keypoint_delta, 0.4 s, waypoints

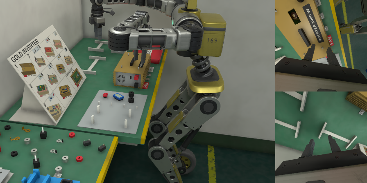R -209 574 1703, 0 100 -1, 45 0 -90, 47. L 28 588 1410, -1 100 1, 71 1 -71, 40. Base. Camera 710, 2 48 88, 100 -3 0

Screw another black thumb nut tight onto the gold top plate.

R500500500 L473536345508499507494500491 B500500500
